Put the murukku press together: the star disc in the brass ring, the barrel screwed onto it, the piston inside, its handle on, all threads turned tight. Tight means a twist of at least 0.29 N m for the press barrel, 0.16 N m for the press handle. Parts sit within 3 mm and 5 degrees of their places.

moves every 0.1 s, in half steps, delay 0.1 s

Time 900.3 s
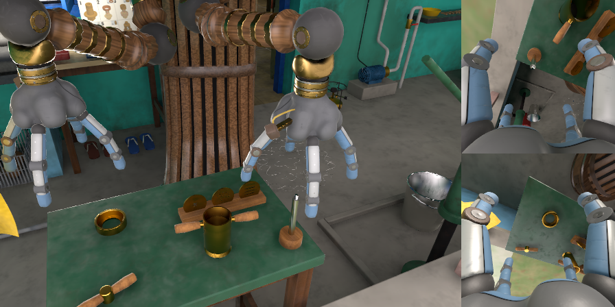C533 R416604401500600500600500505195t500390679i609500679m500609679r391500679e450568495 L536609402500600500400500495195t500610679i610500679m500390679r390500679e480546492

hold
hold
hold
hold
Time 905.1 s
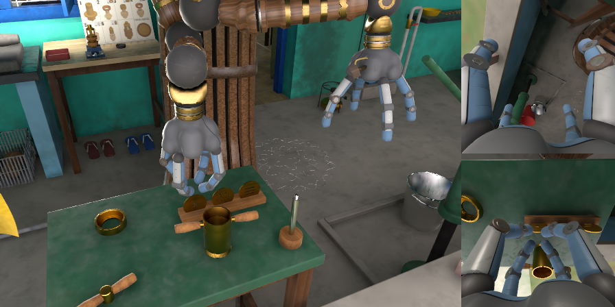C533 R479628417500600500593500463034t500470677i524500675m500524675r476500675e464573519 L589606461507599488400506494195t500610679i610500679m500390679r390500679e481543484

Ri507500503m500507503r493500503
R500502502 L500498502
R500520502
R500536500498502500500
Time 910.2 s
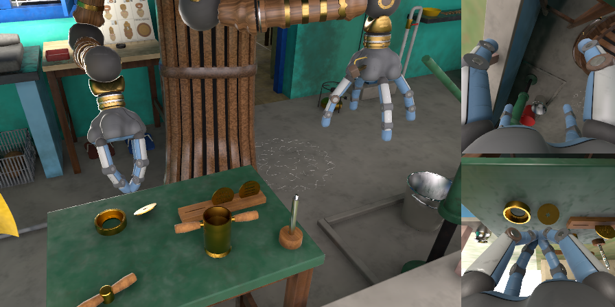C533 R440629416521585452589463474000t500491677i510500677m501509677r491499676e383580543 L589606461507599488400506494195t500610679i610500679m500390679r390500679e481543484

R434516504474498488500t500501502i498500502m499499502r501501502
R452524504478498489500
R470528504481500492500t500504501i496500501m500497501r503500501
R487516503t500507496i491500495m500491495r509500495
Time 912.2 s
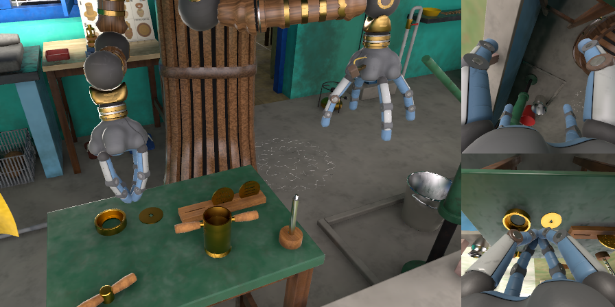C533 R443633415512596473592479468002t500489680i511500680m500511680r488500680e406584534 L588606461507599488400506494195t500610679i610500679m500390679r390500679e481543484

R517504508512502509500i493500496e655492494
R516498504510502508500m499493496e655482486
R518496504511500507500t500505497e632476476
R516498504511500507500r506500496e591476471
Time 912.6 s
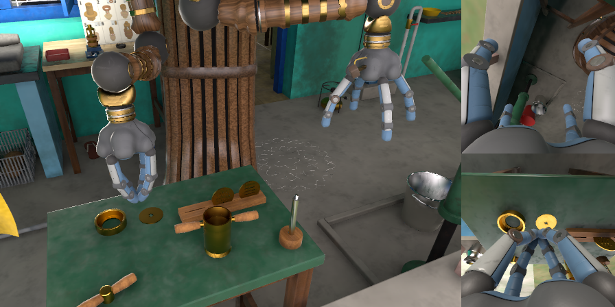C533 R446634416509598482593486466002t500489680i511500680m500511680r488500680e437583532 L589606461507599488400506494195t500610679i610500679m500390679r390500679e481543484

R515496499511500507500i494501496e562478469
R519498498515500507500t500505497e561476458
R530496496522500511500m500494496
R527494498518500510500t500504497r506500497
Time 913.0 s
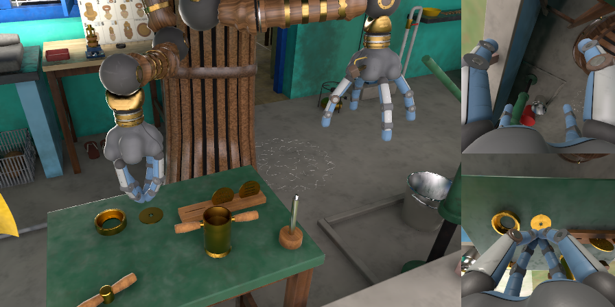C533 R450634416504600494594494465002t500489679i512500680m500511680r488500679e454579526 L589606461507599488400506494195t500610679i610500679m500390679r390500679e481543484

R513496499509500506500
R502498502
hold
hold
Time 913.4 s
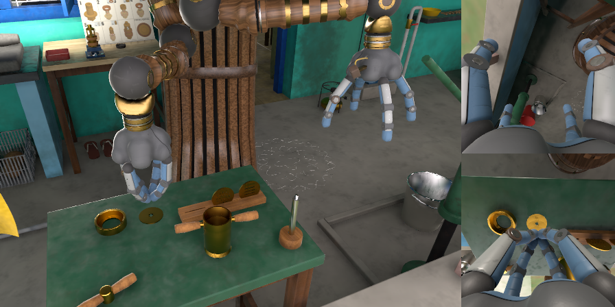C533 R453633416500600501594500465002t500489679i511500679m500511679r488500679e460575519 L589606461507599488400506494195t500610679i610500679m500390679r390500679e481543484

Rr506499497
Rt500503498i495500497m499495497r505499497
Rt500488504i515500505m499513504r483499506
Rt500458509i567500511m499546510r434500511
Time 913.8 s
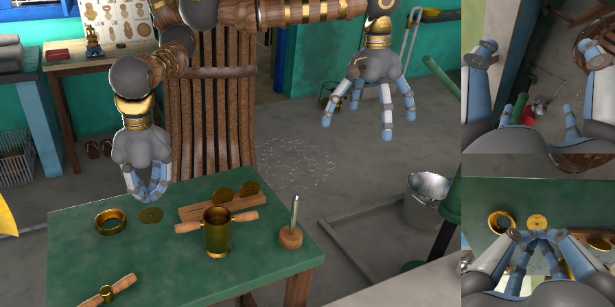C533 R453633416500600500594500465003t500489679i511500679m500511679r488500679e460575519 L589606461507599488400506494195t500610679i610500679m500390679r390500679e481543484

Rt500425506i611500494m500574507r389500494
Rt500420497i608500478m500582497r394500477
Rt500445492i573500469m501555492r428500469
Rt500476493i533500479r468500479
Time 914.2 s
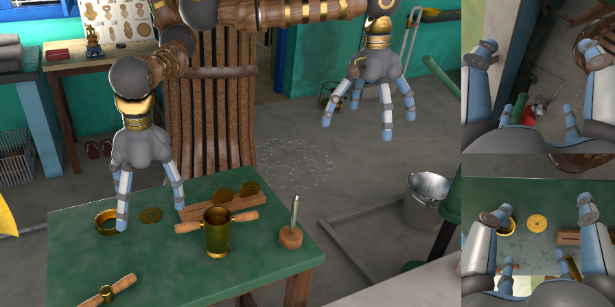C533 R453633416500600500594500465163t500406685i622500675m499589686r379499675e460575519 L589606461507599488400506494195t500610679i610500679m500390679r390500679e481543484

Rt500489496i514500489m501514495r483500487
Ri507500493m500508497
Rm500505498
R500502502500504500500t500509500m500498499
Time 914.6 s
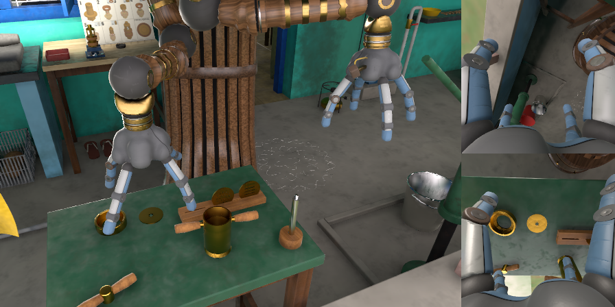C533 R453633416500600500594500465195t500389679i643500660m500610680r354499657e460575519 L589606461507599488400506494195t500610679i610500679m500390679r390500679e481543484

R500510502500514500500t500514500m500491499r500501500
R498518502498522500500i505500496m500488499
R498522502498526500500t500508499m500490499
R500522502500528500500t500505500m500489500
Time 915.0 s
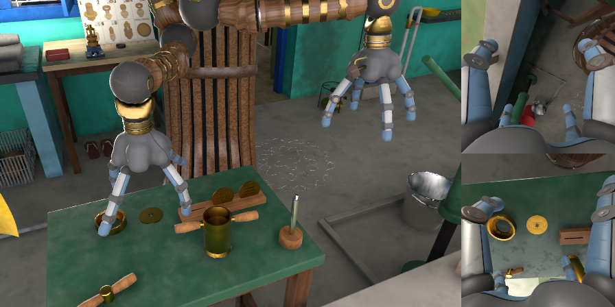C533 R453637416500600500589500454177t500402679i642500661m500599679r354500658e460575520 L589606461507599488400506494195t500610679i610500679m500390679r390500679e481543484

R500522502500528500500t500505500m500488500
R500520502500524502500t500505500m500488500
R500512502t500507500m500488500e513494497
R500502502498504500500t500507500m500488500
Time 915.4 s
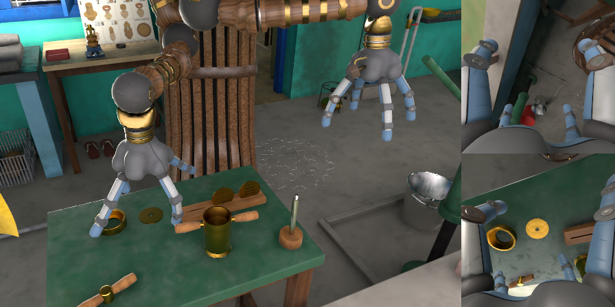C533 R452642416499600500578501438156t500410679i645500659m500585679r354500658e462574520 L589606461507599488400506494195t500610679i610500679m500390679r390500679e481543484

Rt500507500m500488500
Rt500508500m500488500
Rt500508500m500488500
Rt500508500m500488500
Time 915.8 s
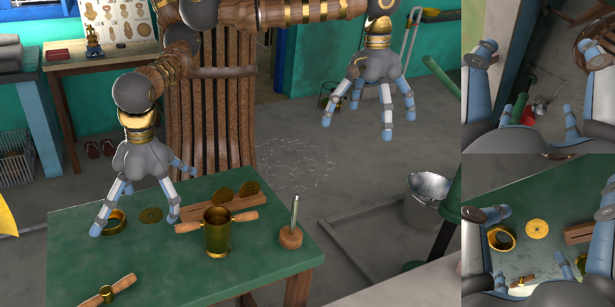C533 R453642416500600499578500437132t500419679i645500659m500571679r354500658e463574520 L589606461507599488400506494195t500610679i610500679m500390679r390500679e481543484

Rt500508500m500488500
Rt500508500m500488500
Rt500510500m500488500
Rt500512500m500488500
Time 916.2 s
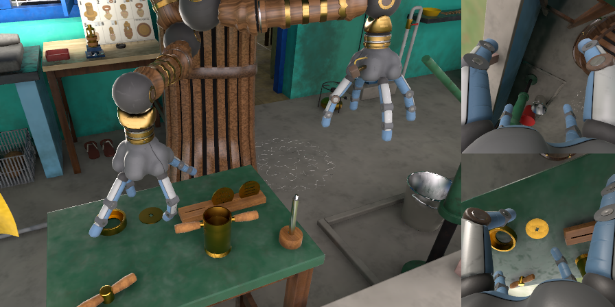C533 R452642416500600499578500437107t500430679i645500659m500556679r354500658e463574520 L589606461507599488400506494195t500610679i610500679m500390679r390500679e481543484

Rt500512500m500488496
Rt500512500m500489492
Rt500512500m500496498
Rt500513498m500497496
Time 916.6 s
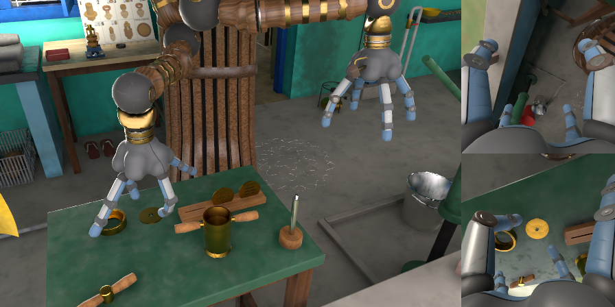C533 R452642416500600499578500437077t500445679i645500659m500541673r354500658e463574520 L589606461507599488400506494195t500610679i610500679m500390679r390500679e481543484

Rt500513493
Rt500503499i501500499m500494496r501500500
Rt500499501m500500499
R500500502t500501500m500499500r499500499
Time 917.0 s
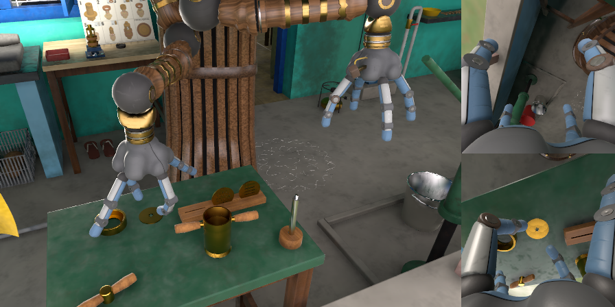C533 R452642416500600499578500437062t500456676i644500659m500538671r356500659e463574520 L589606461507599488400506494195t500610679i610500679m500390679r390500679e481543484

R500510502t500509496i499500500m500493497r499500499
R498524502t500514494i496500503m500486494r502500501
R496532501t500498500m500502501r502500501
R496530501t500495501i506500494m500505502r494500495
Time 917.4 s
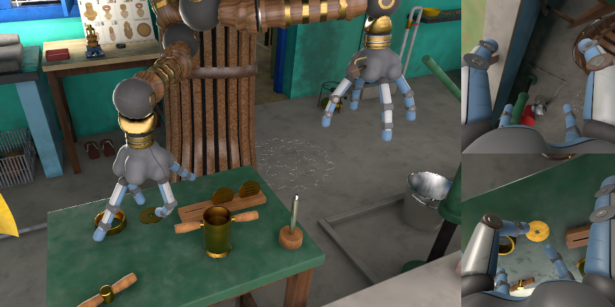C533 R452645416500600500578500437044t500466672i638500665m500530667r362500664e462574520 L589606461507599488400506494195t500610679i610500679m500390679r390500679e481543484

R500524502t500497497i511500491m500506499
R500518502t500500497m500505501r490500492
R502514502t500500498
Rt500499500i504500496
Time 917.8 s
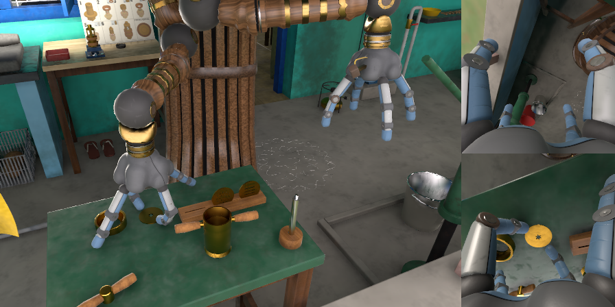C533 R452650416499600500578501437056t500462669i644500660m500538669r355500659e461575520 L589606461507599488400506494195t500610679i610500679m500390679r390500679e481543484

Rt500498501i502500498
Rm500502502
Rt500500501i502500498m500500499
Rt500501499i503500497
R502504502500500498500t500502499
hold
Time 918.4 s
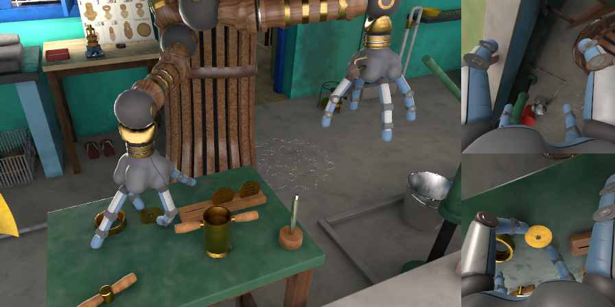C533 R452650416499600500578501437056t500461668i643500660m500538669r354500657e461575520 L589606461507599488400506494195t500610679i610500679m500390679r390500679e481543484

hold
R500502502m501501500
hold
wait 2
R502504502t500501499i503500498m500499500
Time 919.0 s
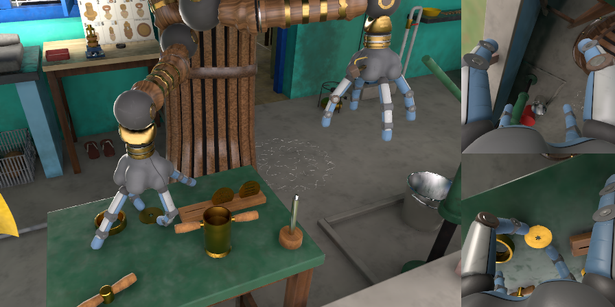C533 R452650416500600500578500437055t500463667i643500660m500538668r354500657e461575520 L589606461507599488400506494195t500610679i610500679m500390679r390500679e481543484

R502506502t500503499i502500498m500496499r502500502
Rt500505498i498500502m500493497r507500506
Rt500505498i492500506m500492497
Rt500502499m500496498r508500506
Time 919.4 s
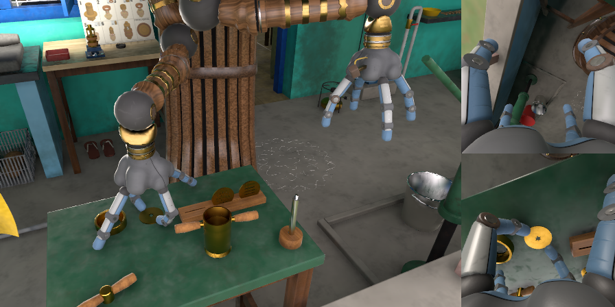C533 R452651416500600500578500437048t500466665i644500660m500534666r357500661e461575520 L589606461507599488400506494195t500610679i610500679m500390679r390500679e481543484

Ri492500506r508500506
Ri492500506r508500506
Rt500502499i492500505m500498499r508500505
Ri493500504r506500504
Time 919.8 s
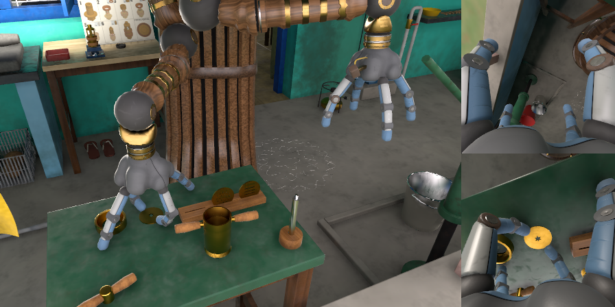C533 R452651416500600500578500437049t500465666i634500667m500534666r366500667e461575520 L589606461507599488400506494195t500610679i610500679m500390679r390500679e481543484

R500504502i496500503m500497499
R500506502t500503498i498500501m500496498r503500502
Ri499500501r501500501
Rr501500500
Ri500499500r501500500
hold
Rr500500501
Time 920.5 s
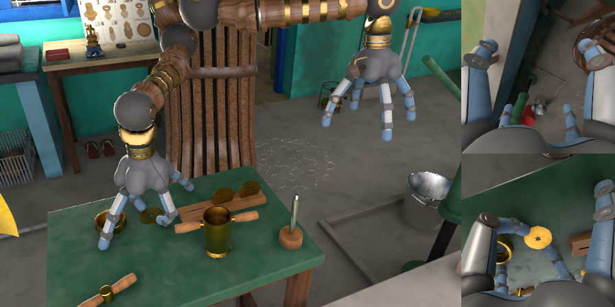C533 R452651416500600500578500437049t500465665i633500668m500534666r367500667e461575520 L589606461507599488400506494195t500610679i610500679m500390679r390500679e481543484

hold
Rr501500501
Ri501500500r499500499
R500504502i501500499r498500498
R500496502r500500499
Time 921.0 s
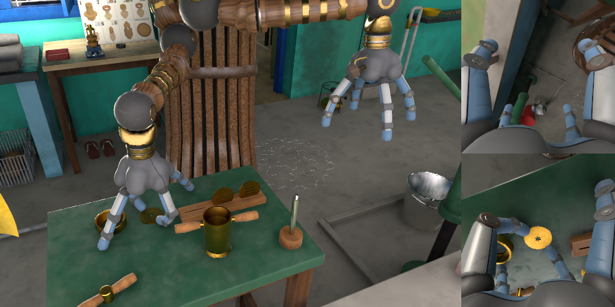C533 R452651416500600500578500437049t500465665i633500667m500534665r366500667e461575520 L589606461507599488400506494195t500610679i610500679m500390679r390500679e481543484

R500490502r501500500
R500482502e509494496
R500478502t500504498i499500501m501494497r501500501e512492494
R500480502t500505497i498500502m501493496r502500502
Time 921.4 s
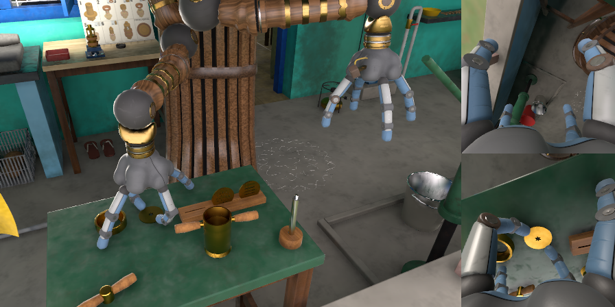C533 R452649416500600500578500437049t500465665i634500667m500534666r366500666e461575520 L589606461507599488400506494195t500610679i610500679m500390679r390500679e481543484

R500482502i497500503r504500503
R500488502t500506496i496500503m500492495r505500503
Rm500491495r505500503
Rt500507496i499500501m500490494r505500503
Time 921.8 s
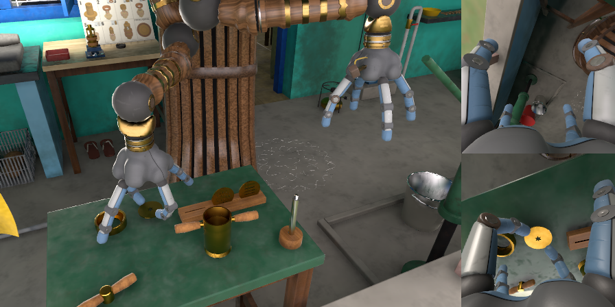C533 R452646416500600500578500437049t500466665i631500669m500535666r369500669e462574520 L589606461507599488400506494195t500610679i610500679m500390679r390500679e481543484

R500498502i498500501m500489494r504500503
R496494501t500508496m501488493r505500503
R483476494
R465460484t500509495i496500502m501486493r504500502
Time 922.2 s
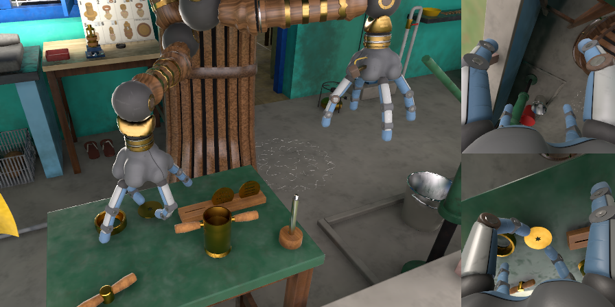C533 R452646416500600500578500437049t500466665i628500671m499535666r374500672e462574520 L589606461507599488400506494195t500610679i610500679m500390679r390500679e481543484

R445462471500502500500t500510494i495500503m501485492r505500502
R430472464i494500503r505500502e500484445
R430484466500502500500i494500503r505500502e498484446
R441492470e494486456
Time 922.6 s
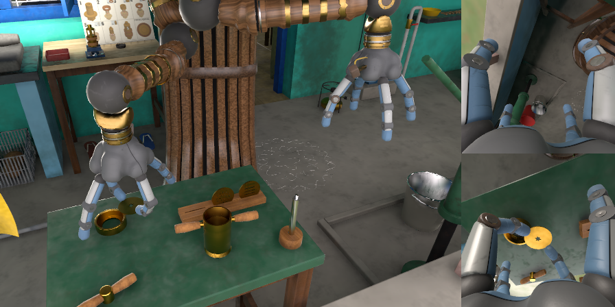C533 R441638410500600500578500437049t500466665i623500674m500535665r380500675e462572512 L589606461507599488400506494195t500610679i610500679m500390679r390500679e481543484

R459508481i495500502r503500501
R476516488
R487512495498502502500
hold
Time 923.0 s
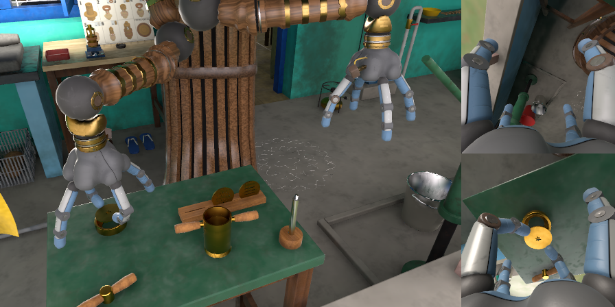C533 R431640405500600501577500436049t500466665i617500676m500535665r384500676e460570504 L589606461507599488400506494195t500610679i610500679m500390679r390500679e481543484

hold
Ri499500501r500500501
R500500502
hold
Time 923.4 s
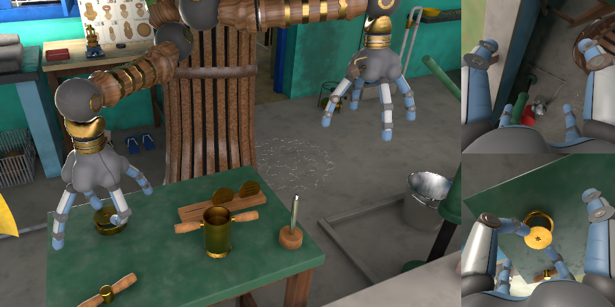C533 R430640404500600500577500436049t500466665i617500676m500535665r384500676e460570505 L589606461507599488400506494195t500610679i610500679m500390679r390500679e481543484

hold
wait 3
R502498502
hold
hold
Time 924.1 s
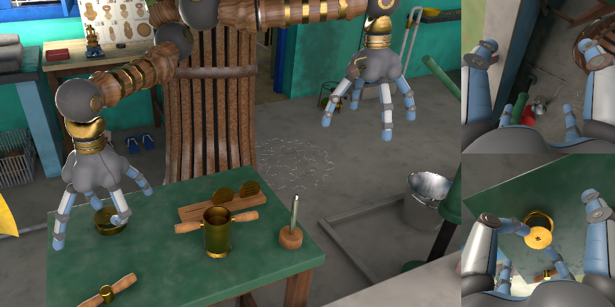C533 R430640404500600500577500436049t500466665i616500677m500535665r384500677e460570505 L589606461507599488400506494195t500610679i610500679m500390679r390500679e481543484

hold
R499510514
R499522524
R500526520
R499520512
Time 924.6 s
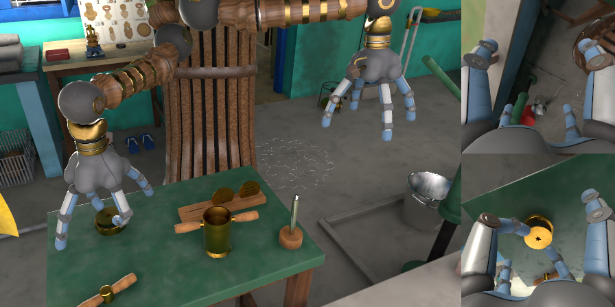C533 R430643407500600500577500436049t500466665i616500677m500535665r384500677e458572508 L589606461507599488400506494195t500610679i610500679m500390679r390500679e481543484

R501512506
hold
hold
hold
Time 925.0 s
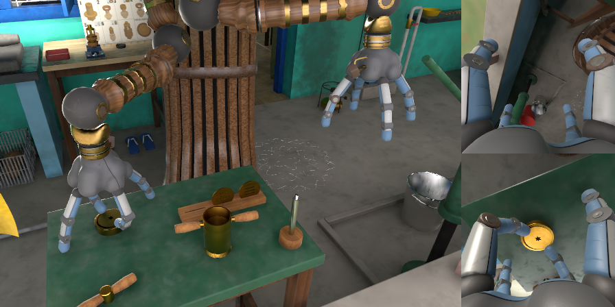C533 R430646408500600500577500436049t500466665i616500677m500534665r384500677e457573509 L589606461507599488400506494195t500610679i610500679m500390679r390500679e481543484

Rt500505497m500492496
Rt500499500m500499500
Rt500500499m500501502
Rt500498502m500502503
Rt500497505m500503505
Rm500505505
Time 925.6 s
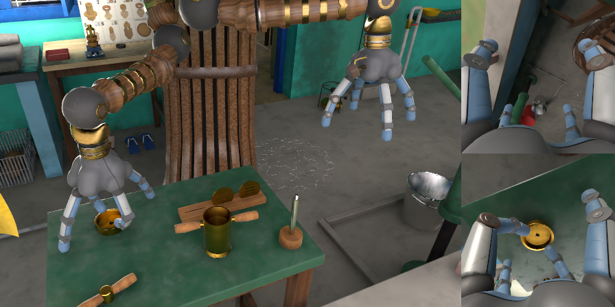C533 R430646408500600500577500436049t500465665i616500677m500534666r384500677e457573509 L589606461507599488400506494195t500610679i610500679m500390679r390500679e481543484

Rt500496505m500507506
Rt500495504m500508506
Rt500495503m500509507
Rt500495502m500510507
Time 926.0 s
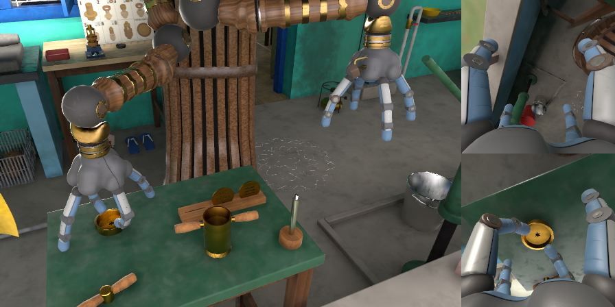C533 R430645408500600500577500436049t500465668i616500677m500534669r384500677e457573509 L589606461507599488400506494195t500610679i610500679m500390679r390500679e481543484

Rt500496500m500512507
Rt500499498m500513507
Rt500502496m500514506
Rt500501500m500515507
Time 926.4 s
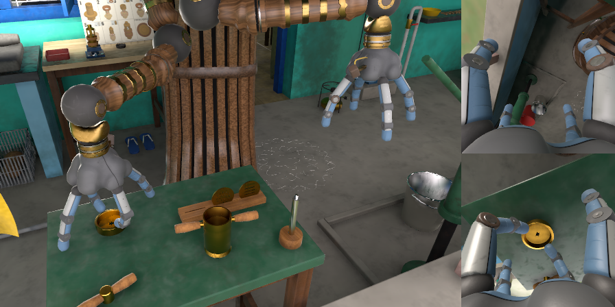C533 R430645408500600499577499436052t500462668i616500677m500534671r384500677e457573509 L589606461507599488400506494195t500610679i610500679m500390679r390500679e481543484

Rt500499503m500516507
R500508502m499517507
R500504502t500499502
R502498502m499518507
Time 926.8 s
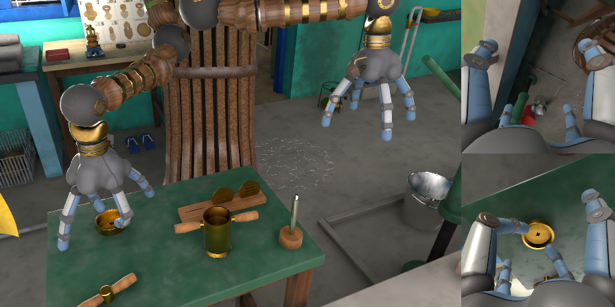C533 R430645408501600499577499436052t500463669i616500677m500535671r384500677e457573509 L589606461507599488400506494195t500610679i610500679m500390679r390500679e481543484

R502480502m499518507
R502458502m499515505e515490489
R500442502t500498502i506500497m500501499r494500497e520486486
R502432502i517500491m500490495r483500491e518486484
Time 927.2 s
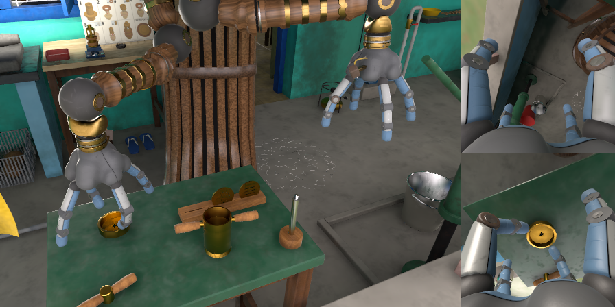C533 R430640408500600500577500436070t500462670i616500677m499552678r384500677e459572509 L589606461507599488400506494195t500610679i610500679m500390679r390500679e481543484

R500442502i517500490m501489495r477500486
R500468502t500499500i516500489m501492496r481500487
R500488502i513500490r487500490
Ri512500491r492500493
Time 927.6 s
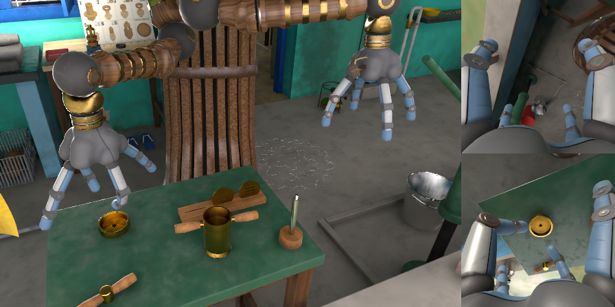C533 R430629408500600500577500436063t500460672i633500668m500542673r363500665e461571507 L589606461507599488400506494195t500610679i610500679m500390679r390500679e481543484

Ri508500493m500499500r494500495
Ri504500496
hold
Rt500497502i500500501m500503502r501500501
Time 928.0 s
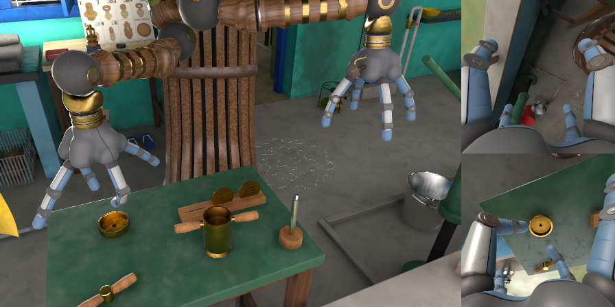C533 R430629408500600500577500436062t500459672i644500659m500541672r355500658e461571507 L589606461507599488400506494195t500610679i610500679m500390679r390500679e481543484

Rt500482508i491500508m500519508r510500508
Rt500455511i478500515m500543510r523500515
Rt500443506i469500518m500558505r531500518
Rt500456499i474500513m500545499r526500513
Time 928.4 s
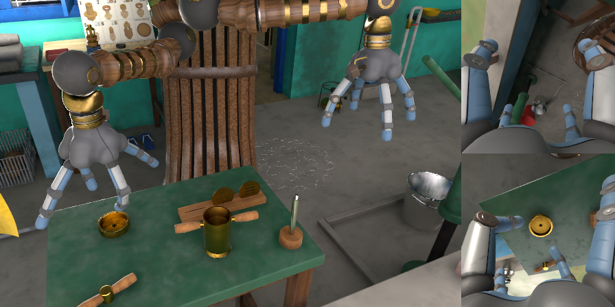C533 R430629408500600500577500436101t500439681i636500665m500560680r364500665e461571507 L589606461507599488400506494195t500610679i610500679m500390679r390500679e481543484

Rt500477496m500529496r515500507
Rt500489497m500513497
Rt500493498
Rt500495499
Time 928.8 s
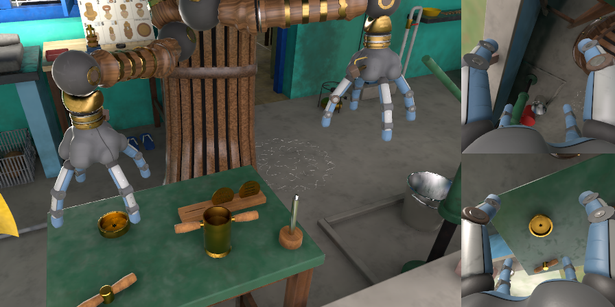C533 R430629408500600500577500436191t500395680i612500678m500606680r389500678e461571507 L589606461507599488400506494195t500610679i610500679m500390679r390500679e481543484

Rt500499500
hold
Re486504497
Re469512499
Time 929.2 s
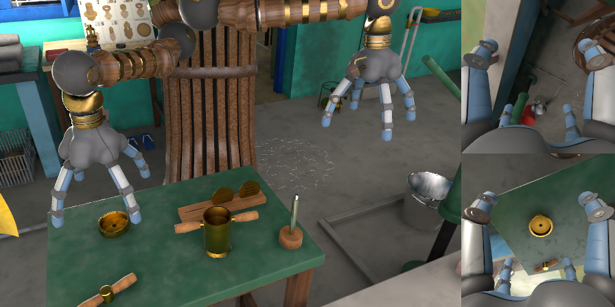C533 R430629408500600500577500436195t500390679i611500678m500609679r390500678e461571507 L589606461507599488400506494195t500610679i610500679m500390679r390500679e481543484

R498500502e463516502
Re461516501
Re463514502
Re465512500
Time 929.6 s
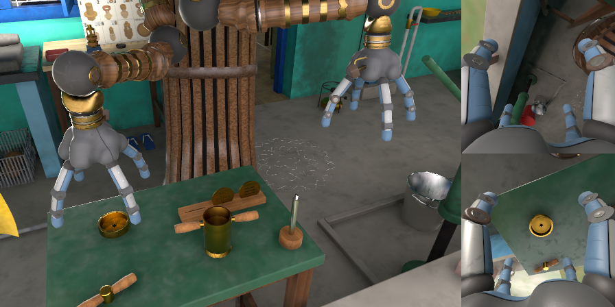C533 R430629408499600500577501436195t500390679i611500678m500609679r390500678e453574509 L589606461507599488400506494195t500610679i610500679m500390679r390500679e481543484

Re467510499
Re467508499
Re470506497
Re472506498
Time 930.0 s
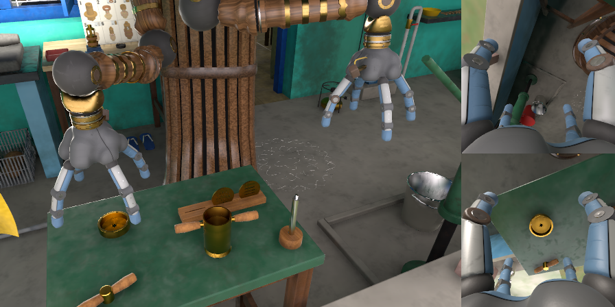C533 R430629408500600500577500436195t500390679i611500678m500609679r390500678e446577509 L589606461507599488400506494195t500610679i610500679m500390679r390500679e481543484

Re474506496
Re474504496
Re476502497
Re478502497
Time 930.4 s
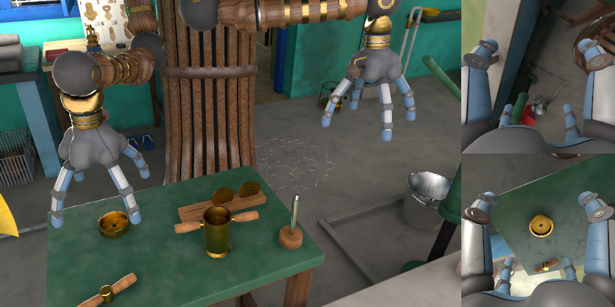C533 R430629408499600500577500436195t500390679i611500678m500609679r390500678e439578510 L589606461507599488400506494195t500610679i610500679m500390679r390500679e481543484

Re479502495
Re480502496
Re480502496
Re480502496
